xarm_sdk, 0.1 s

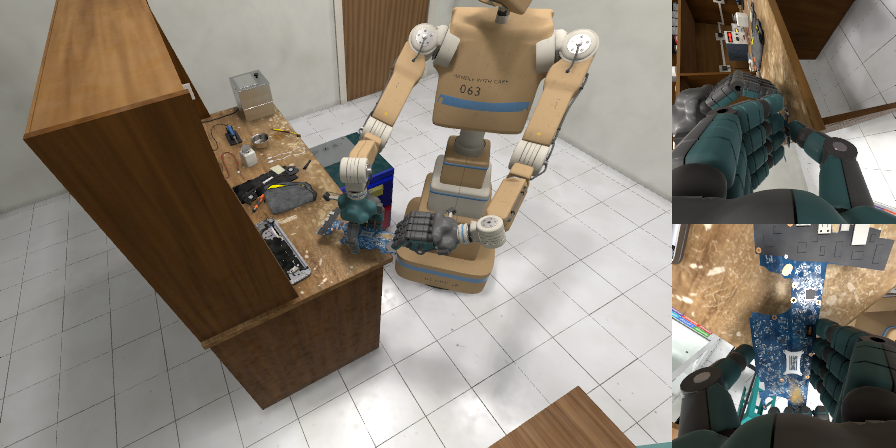R 642 -306 69, 2 6 -100, -100 8 -2, 83, tips 0 -57 180, 43 51 184, 14 51 184, -14 51 184, -43 51 184. L 625 -171 73, 2 -93 -38, -1 38 -93, 1, tips 0 16 179, 43 -11 183, 14 -11 183, -14 -11 183, -43 -11 183. Camera 1354 -89 953, -62 -26 -74, -32 95 -7
right.set_servo_cartesian([641.7, -305.5, 68.6, -178.9, 3.7, -94.5])
right.set_gripper_position(451)
right.move_thumb(0.0, -57.4, 180.4)
right.move_index(42.7, 51.4, 183.8)
right.move_middle(14.2, 51.4, 183.8)
right.move_ring(-14.2, 51.4, 183.8)
right.move_little(-42.7, 51.4, 183.8)
left.set_servo_cartesian([624.9, -170.9, 73.1, -112.2, -0.4, -178.9])
left.set_gripper_position(6)
left.move_thumb(0.0, 16.2, 179.4)
left.move_index(42.7, -10.7, 182.9)
left.move_middle(14.2, -10.8, 183.0)
left.move_ring(-14.2, -10.7, 182.9)
left.move_little(-42.7, -10.7, 182.9)

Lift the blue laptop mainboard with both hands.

right.set_servo_cartesian([641.0, -305.9, 78.4, -179.6, 1.6, -94.1])
right.set_gripper_position(369)
right.move_thumb(0.0, -47.0, 180.2)
right.move_index(42.7, 47.2, 183.6)
right.move_middle(14.2, 47.2, 183.6)
right.move_ring(-14.2, 47.2, 183.6)
right.move_little(-42.7, 47.2, 183.6)
left.set_servo_cartesian([624.4, -171.2, 78.4, -112.5, -0.4, -179.9])
left.set_gripper_position(0)
left.move_thumb(0.0, 10.4, 177.2)
left.move_index(42.7, -8.3, 181.9)
left.move_middle(14.2, -7.7, 182.0)
left.move_ring(-14.2, -7.7, 182.0)
left.move_little(-42.7, -8.3, 181.9)
